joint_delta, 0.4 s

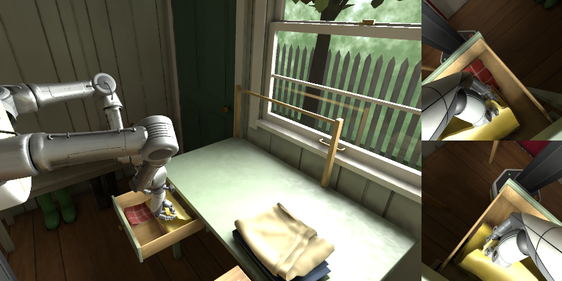R joints 86 29 -126 105 65 -40 -77, 574 -95 797, 64 3 -77, -77 -4 -64, 0, tips 19 50 132, 27 61 136, 7 60 136, -11 53 132. L joints 86 34 -127 107 63 -39 -79, 576 129 797, 64 -4 -77, 76 -4 64, 0, tips 19 -50 132, 28 -62 136, 6 -60 136, -11 -53 132. Torso joints 803. Base. Camera 264 -901 1598, 48 75 -46, 83 -55 -2

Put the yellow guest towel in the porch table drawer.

R472501498513429486551500t504533481i494475488m499486493r500500500 L471502501513428481551500t504467481i492526487m500514492r500500500
